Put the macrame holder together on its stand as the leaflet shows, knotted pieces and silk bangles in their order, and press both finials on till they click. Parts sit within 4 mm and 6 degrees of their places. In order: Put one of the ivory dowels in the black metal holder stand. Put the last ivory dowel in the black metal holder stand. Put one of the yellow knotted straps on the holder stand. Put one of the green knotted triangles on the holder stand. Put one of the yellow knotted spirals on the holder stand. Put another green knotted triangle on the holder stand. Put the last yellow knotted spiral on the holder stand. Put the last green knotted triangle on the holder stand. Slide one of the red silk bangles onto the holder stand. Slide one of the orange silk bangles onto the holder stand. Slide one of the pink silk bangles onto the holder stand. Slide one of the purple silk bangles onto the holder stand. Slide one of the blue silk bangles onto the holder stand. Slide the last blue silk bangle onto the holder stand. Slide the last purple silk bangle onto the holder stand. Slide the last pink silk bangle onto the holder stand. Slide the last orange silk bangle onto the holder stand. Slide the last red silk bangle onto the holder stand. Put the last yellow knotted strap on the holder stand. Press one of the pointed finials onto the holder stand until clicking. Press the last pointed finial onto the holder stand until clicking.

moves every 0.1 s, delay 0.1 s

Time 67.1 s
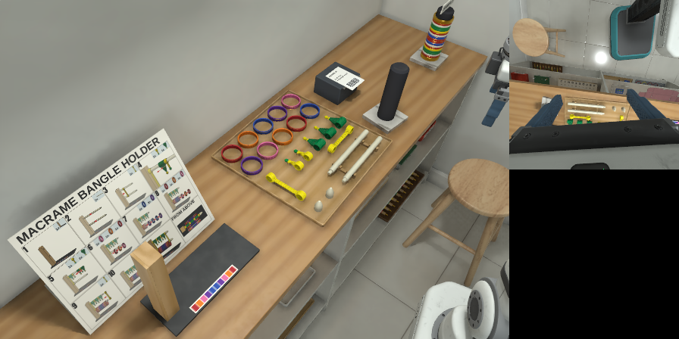C549 R629657432500600500454500411110e612581342

hold
B501500496
B502500485
B504500468
R501500500 B506500449
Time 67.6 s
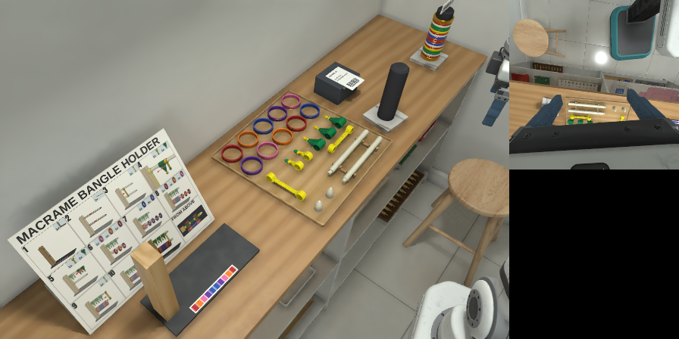C549 R630657432500600500453500412110e611581342

B507500432
R501500500 B509500417
B510500405
R501500500 B511500395
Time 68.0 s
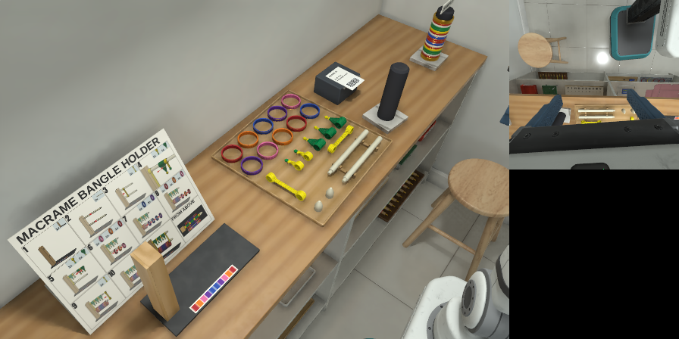C549 R643657432500600500442500419110e612581345

B510500392
B510500393
R500500500500501500500 B510499400
B508500412
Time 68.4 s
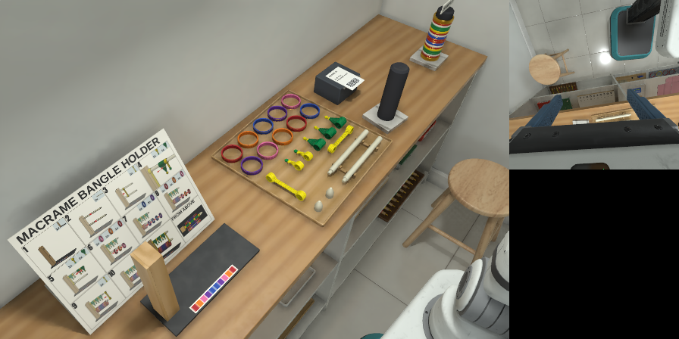C549 R663657427500600500426500432110e615581348

R499500499500500500500 B505501427
B504500446
R499500502
hold
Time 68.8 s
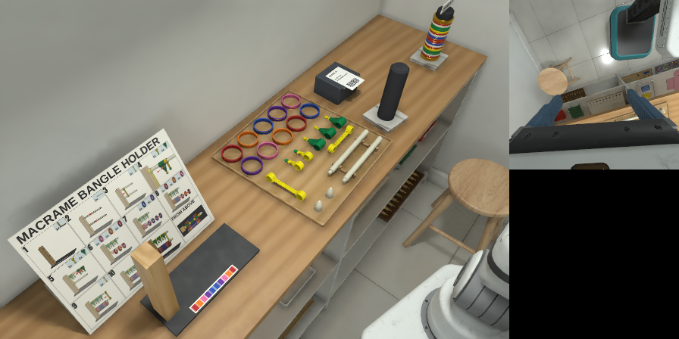C549 R675657422500600500418500443110e617581350

R499499498
hold
hold
R499500501
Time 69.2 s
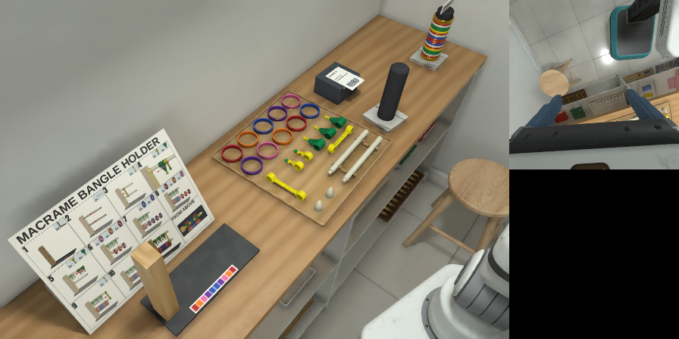C549 R677657421500600500417500445110e618581350

hold
hold
hold
hold
R499501501 B500500500
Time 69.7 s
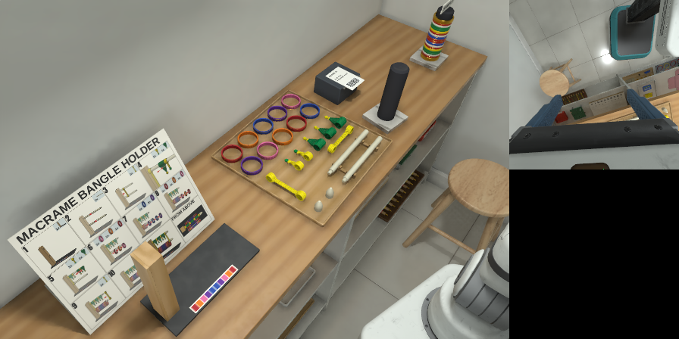C549 R676657420500600500417500445110e618581350

R494504505500497499500
R488509510499494497500
R478516517499489495500
R470523524499485494500
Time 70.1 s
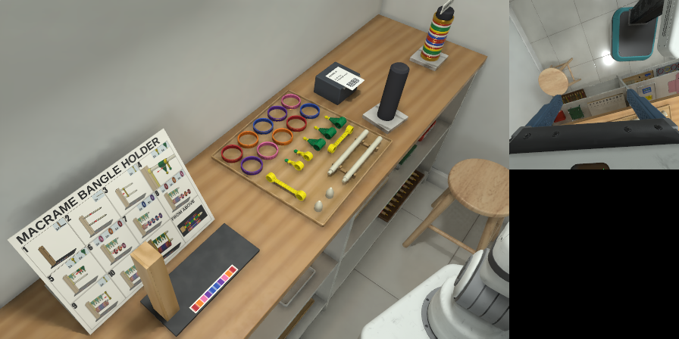C549 R673660423503600499420502440110e617581351

R466526527499482493500
R465526528499482493460
R465526527499482493460
R465527527499482494460
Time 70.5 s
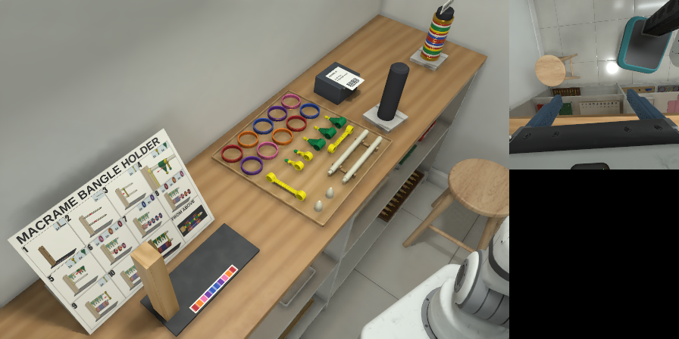C549 R659671435513599499438508422110e615582354

R465527527499482494460
R465527527499482493460
R464527526500482493460
R464527526500482494460
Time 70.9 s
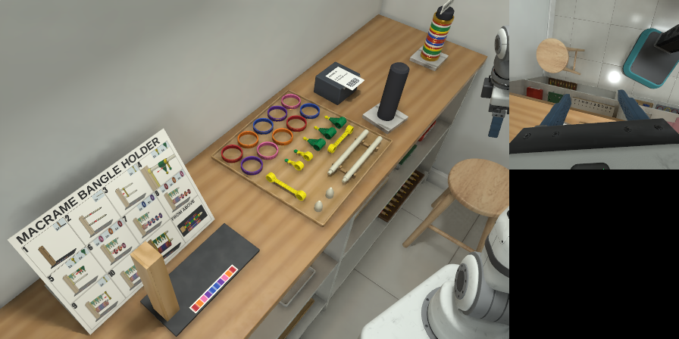C549 R644682446523597502462511408075e613583362

R465527525500482494460
R465527525500482494500
R464527525500482494500
R465527524500482494500
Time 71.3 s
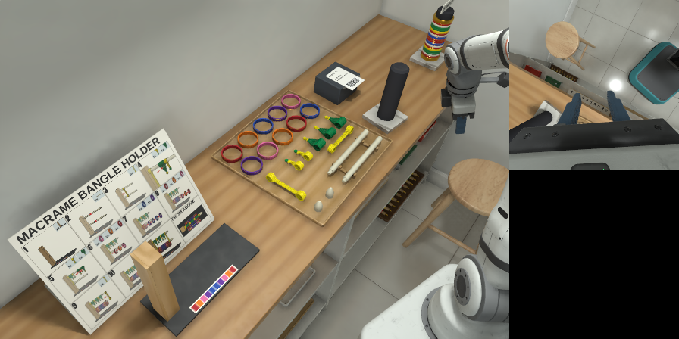C549 R629694457531595508488512401039e609587373

R465527524500482494500
R465527524501482494500
R465527523501482493500
R466527523500482493500
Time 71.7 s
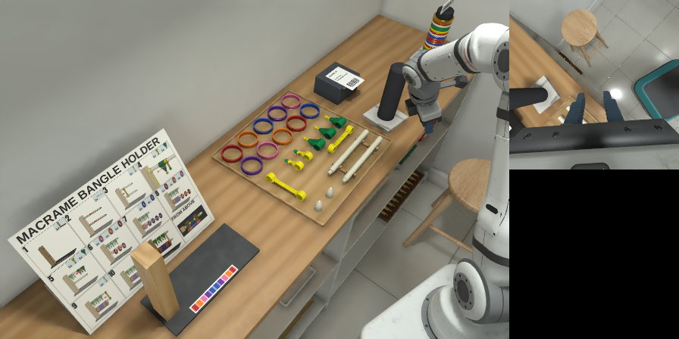C549 R615706467536592517515512402031e602592384

R466527523500481494500
R467528522501481494500
R467528521501482494500
R468528520500482494500
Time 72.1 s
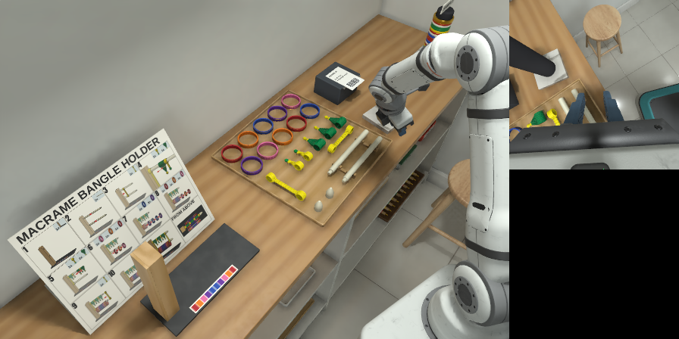C549 R600717477539588527542509410031e594599395

R470528519500482494500
R471528518501482494500
R473528516501482494500
R476527515500482495500
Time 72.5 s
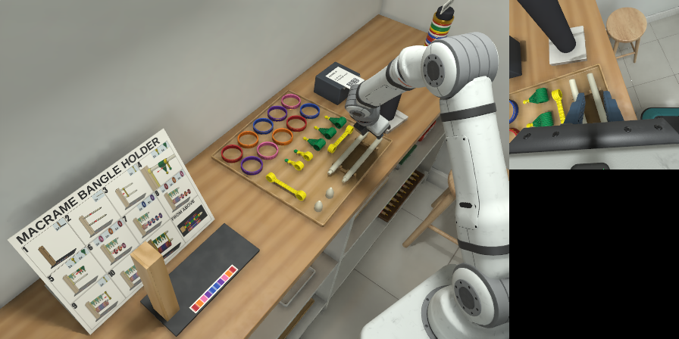C549 R588729485539584538564504424031e585609403

R484521511500486496500
R490513507500491497500
R495506503
R498502501500498500500
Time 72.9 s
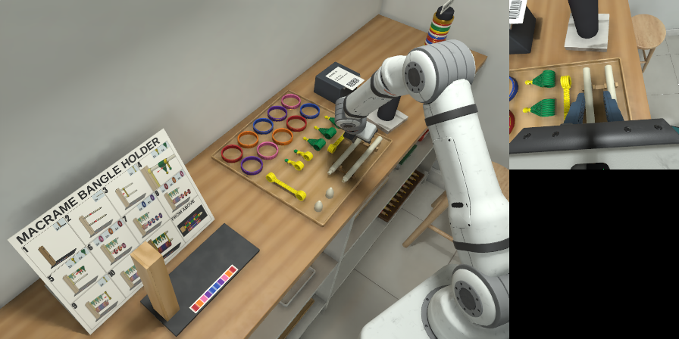C549 R581737489537582544577500436031e580616409

hold
R501499499
R500500500
R498503502
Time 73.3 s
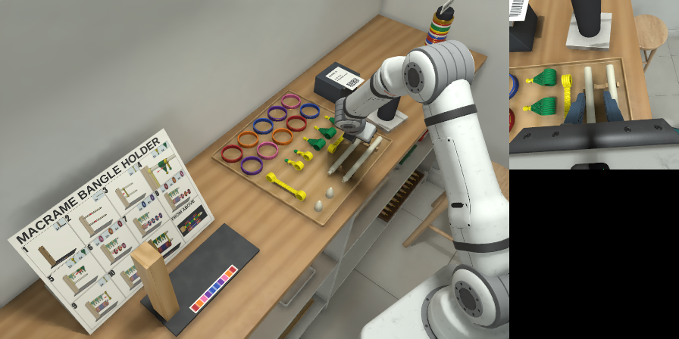C549 R581737489536582544578500437031e580616409

R495507503
R494514503
R495520503501499500500
R498521502
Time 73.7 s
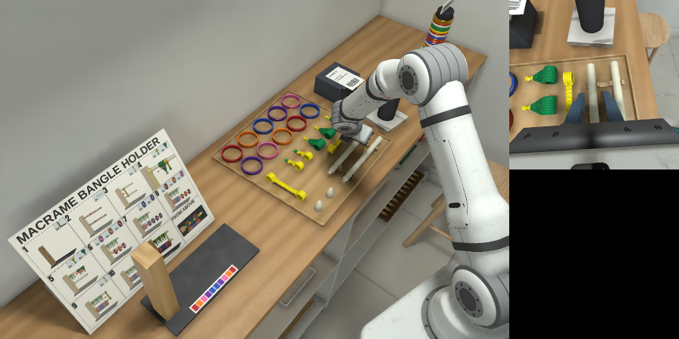C549 R579742490536582544578500437031e579619411

R499518500500500500500
R500511500
R500507500
hold
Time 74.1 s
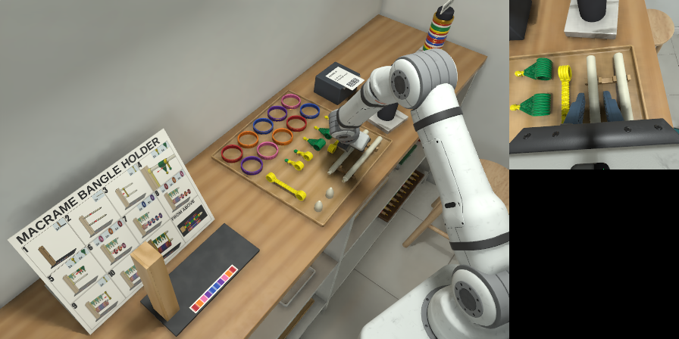C549 R579748491536582545578500437031e577624414

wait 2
R500500499500500500469
hold
R500499500
hold
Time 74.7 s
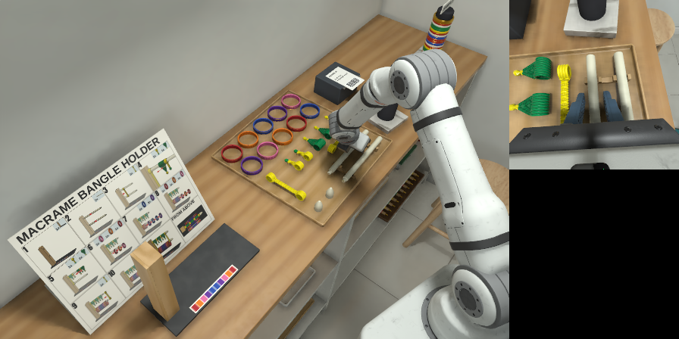C549 R579749490536582545578500437029e577624414

hold
hold
R500498500
R500494500
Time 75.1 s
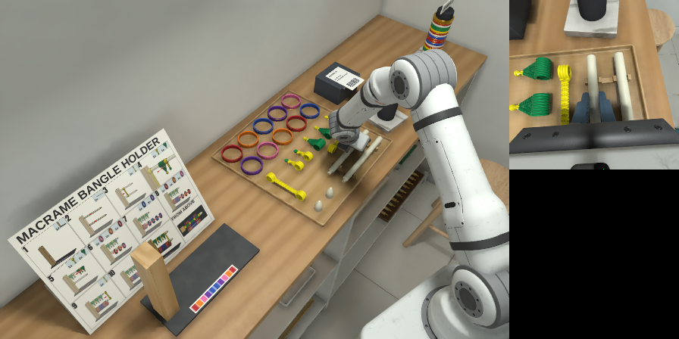C549 R579749491536582545578500437015e577624414

R500488500
R500482499
R500482499
R500485500
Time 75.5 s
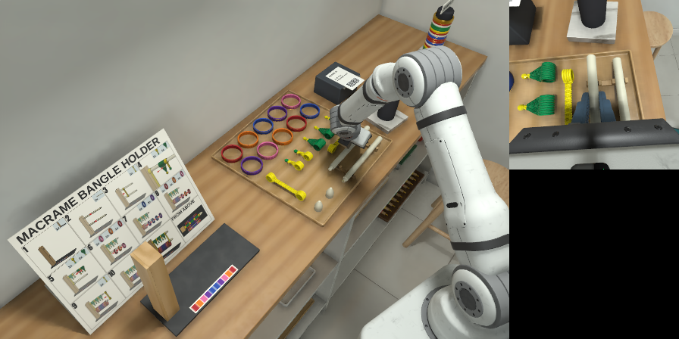C549 R579743490536582545578500437015e578621412

R500491500
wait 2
R500499500
hold
R499498498500502500500
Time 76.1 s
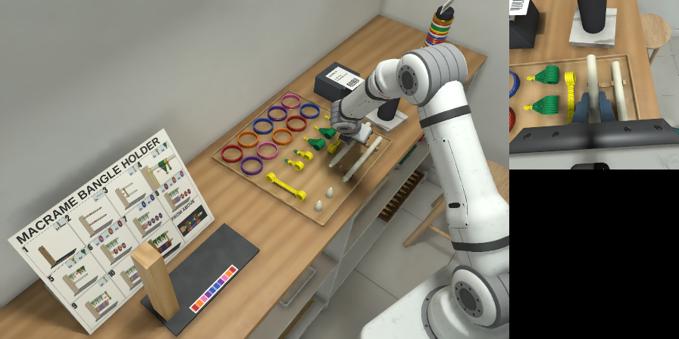C549 R579740490536582545578500437015e579619410

R497497495501505501500
R494495490501509502500
R490492484501514504500
R487491479501518505500
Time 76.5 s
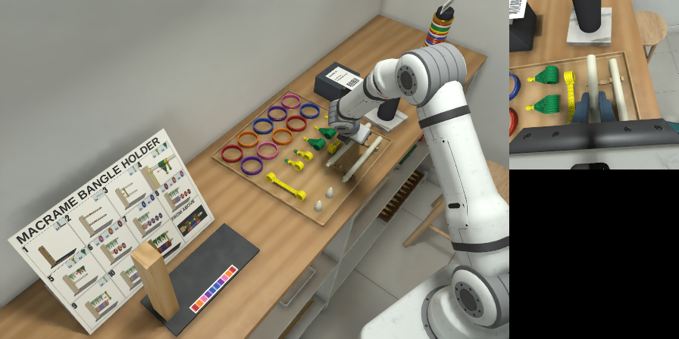C549 R578739488538582543573502432015e577618409

R485492476501520505500
R484494475500520504500
R483494474500520504500
R483494473500520505500
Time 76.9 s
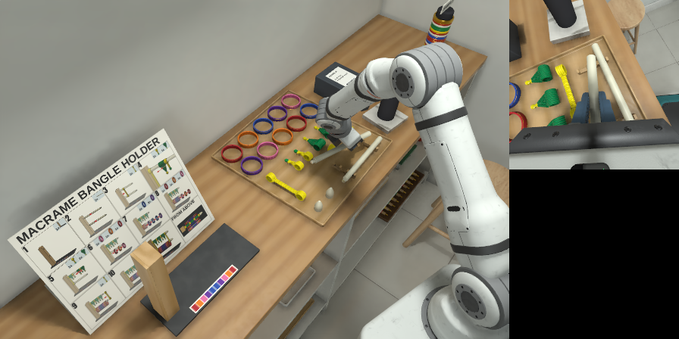C549 R572736479543584533552507415015e573615405

R482495473500520505500
R482496472500520505500
R480496472500520504500
R480495472500519504500
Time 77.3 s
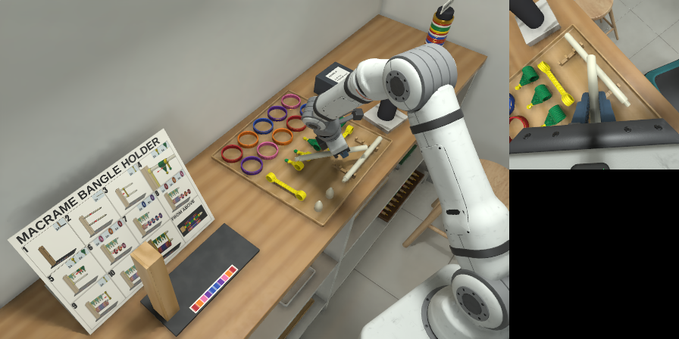C549 R564734468545587521524511404015e569613401

R479496472500519504500
R479496471499520504500
R478496471499520504500
R477497472499520504500
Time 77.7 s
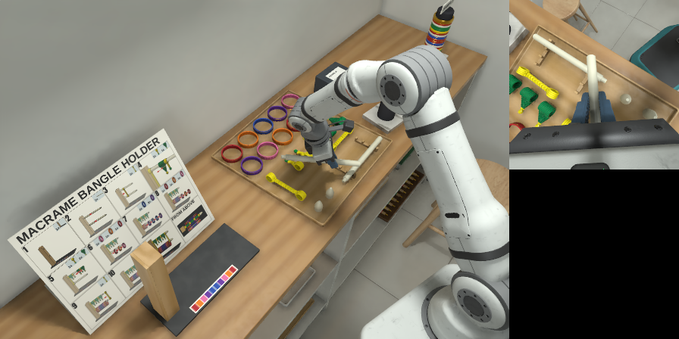C549 R555732456544589508495511401015e565612398

R477497472499520504500
R477497472499520504500
R476496472499520504500
R476496472498520503500
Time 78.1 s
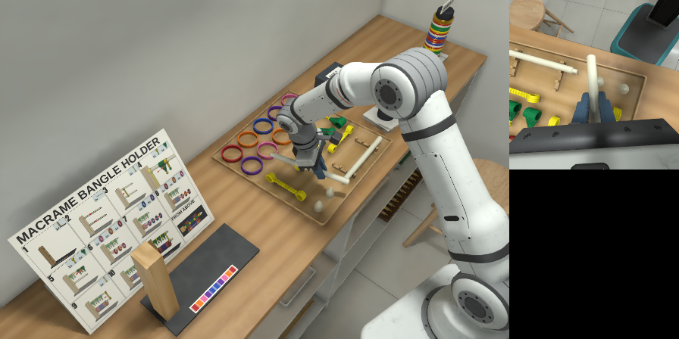C549 R545731444539592495467510406015e562611394

R475497473498520503500
R474498473498520503500
R474497474498520503500
R474497474497520503500
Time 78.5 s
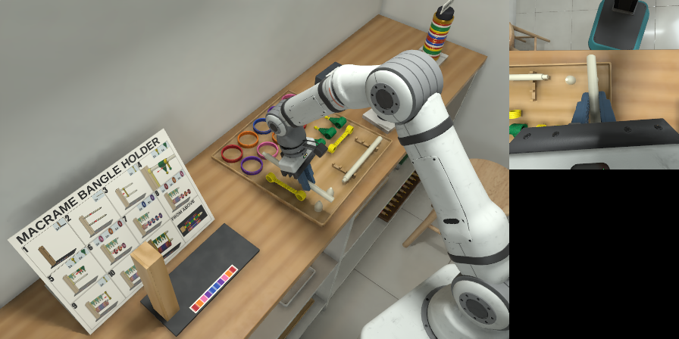C549 R536730434533593484444506418015e559610391

R473497475497520503500
R472497476497520502500
R472497476497520502500
R472497476497520502500
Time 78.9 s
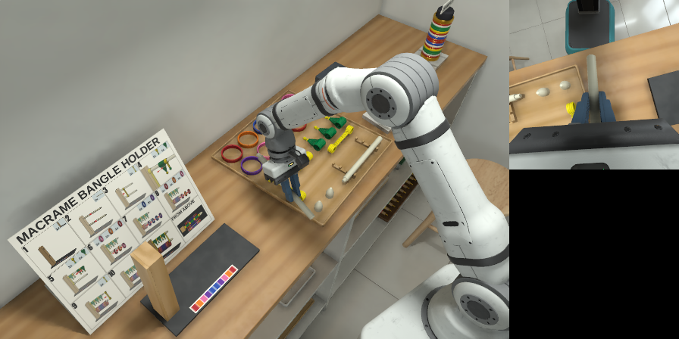C549 R523728422522593471420501440015e557610389

R471497476497520502500
R470497476497520501500
R471497477496520501500
R471497478496520502500
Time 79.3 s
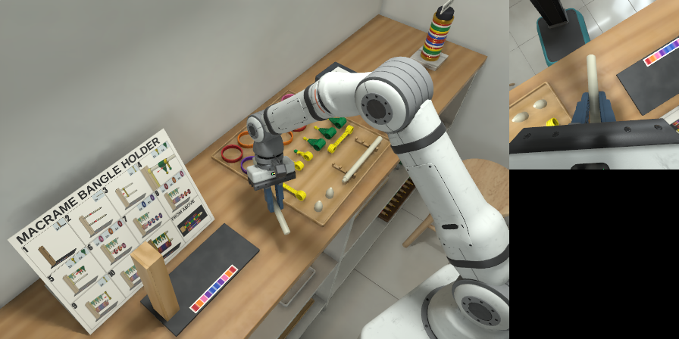C549 R510727412511592463406498466015e554610386

R470496478496520502500
R469496478496519501500
R469497479496519501500
R470497479496520501500
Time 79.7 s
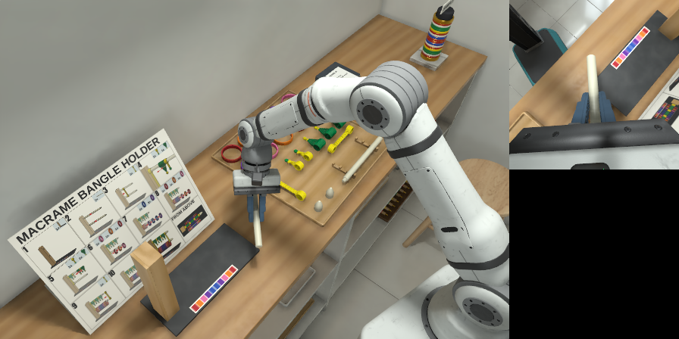C549 R497726403498590456400495494015e551610383

R470497479496520501500
R470497479495520501500
R469497480495520501500
R470497480495520500500
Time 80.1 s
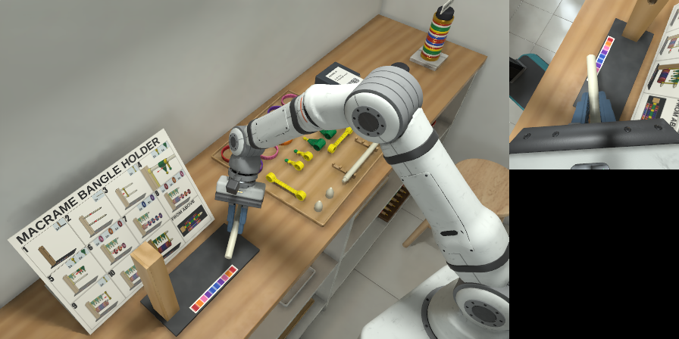C549 R484725394484587453403495524015e549610380

R470496480495519500500
R470497480495519500500
R470497480495519501500
R475497482496517501500
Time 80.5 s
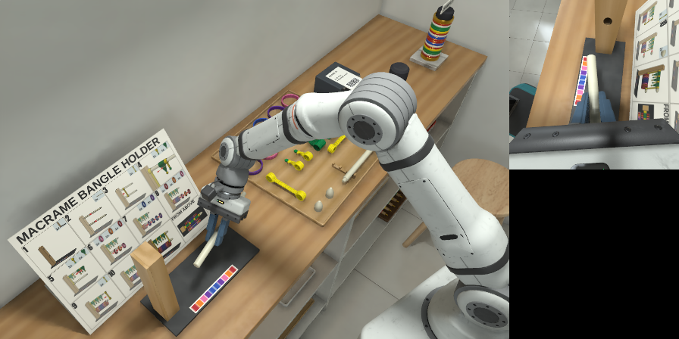C549 R472723386471584453414498550015e546611376

R482497487497513500500
R490498493498508500500
hold
R500500499
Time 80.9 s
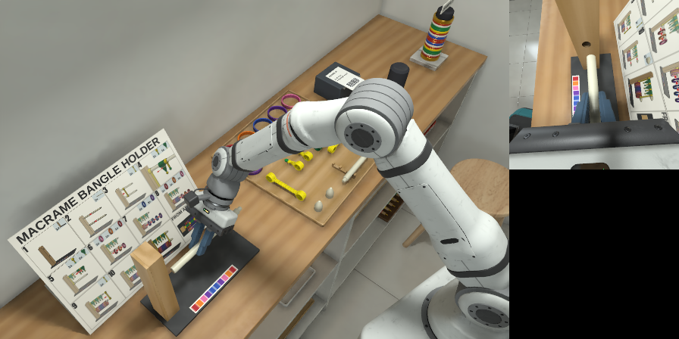C549 R463723380462581456425500566015e544610372

hold
hold
R500499496501499500500
R500499491
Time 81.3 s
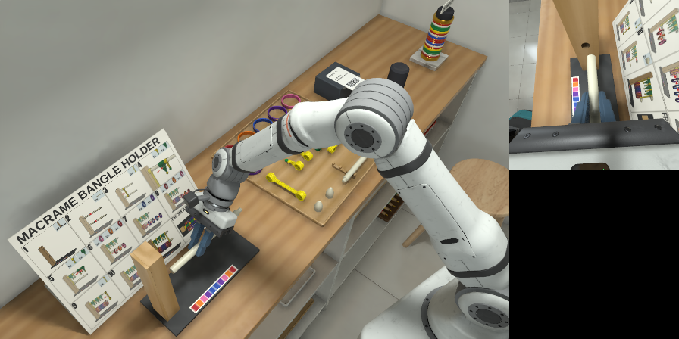C549 R463723380461581456425500566015e544610372

R497499487501499500500
R494499487
R494499491500499500500
R495499494
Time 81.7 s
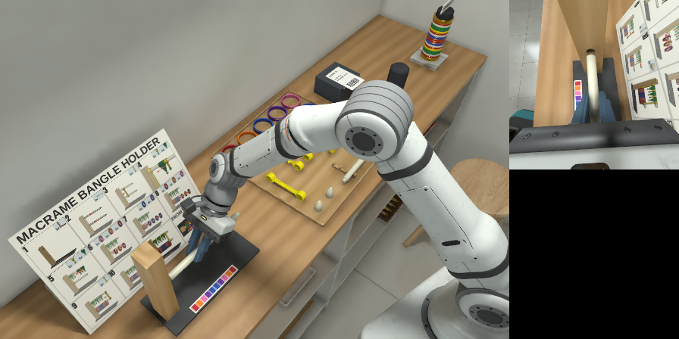C549 R462723375462582457424500565015e543609370

R496500496
R497500496
R498500497
hold
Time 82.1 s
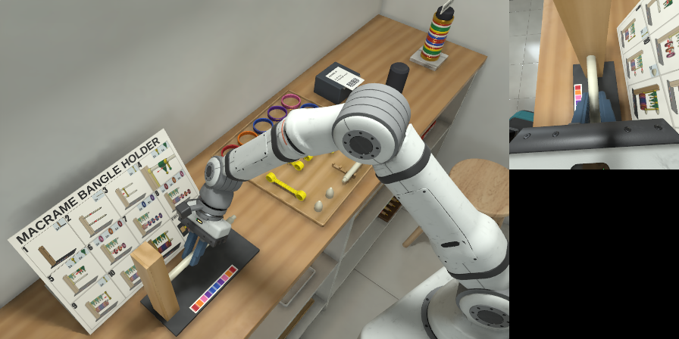C549 R460723373462582456424500565015e542610369

hold
hold
R496499495
R492499490
R489499486
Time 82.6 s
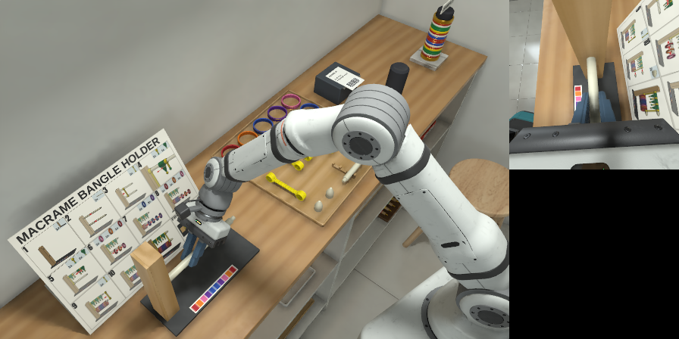C549 R459723372462582456424500565015e542610368

R490499487
R493499492
R497499496
hold
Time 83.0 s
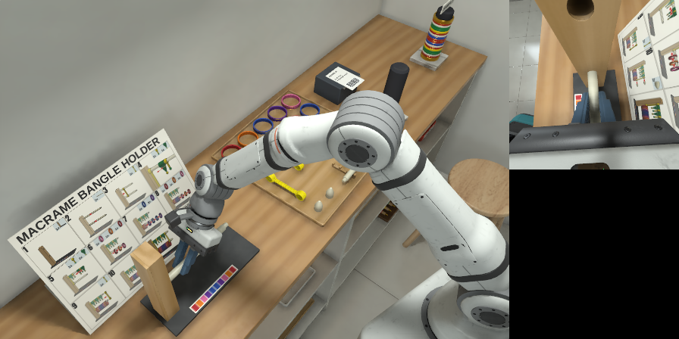C549 R455723368462582457424500565015e540611366

R500499499
hold
hold
R499499498
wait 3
R499500499500500501515
R500500499500500501513
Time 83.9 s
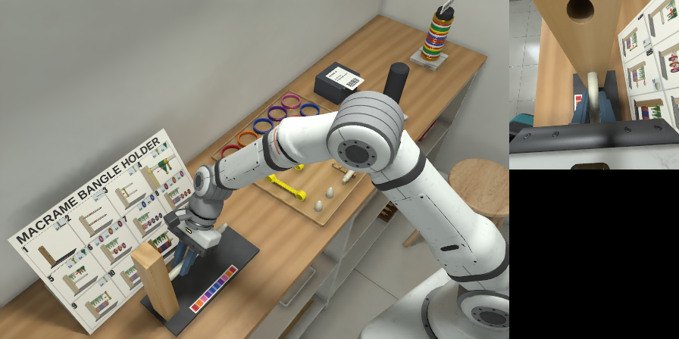C549 R455723367462582457424500565015e540611366

hold
hold
hold
hold
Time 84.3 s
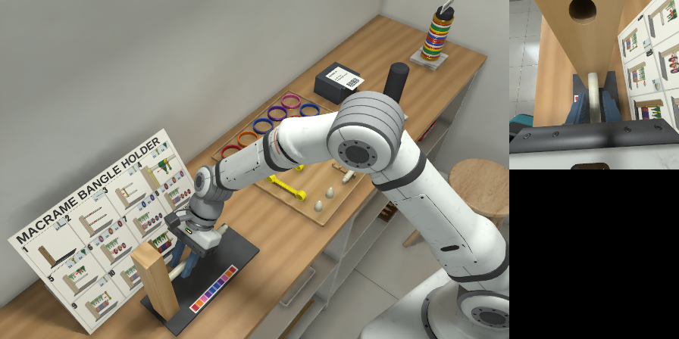C549 R455723367462582457424499565028e540611366

hold
hold
R502490502
R505481505500499500500
R512474509501494500500
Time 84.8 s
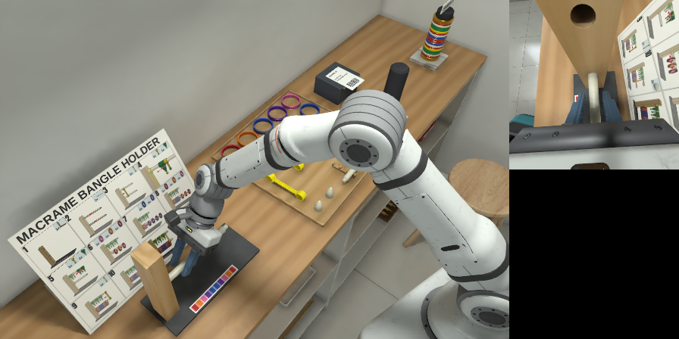C549 R455720368462582457424499565028e540610365

R518473512502489500500
R522480515503485500500
R525489515504482500500
R528497515504480500500
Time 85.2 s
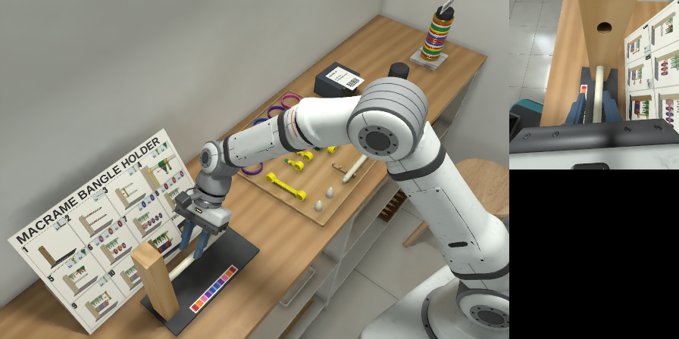C549 R463711373469583454414497551028e547605366

R529499516504480500500
R531499518503481499500
R532500519503481499500
R533502521504481499500
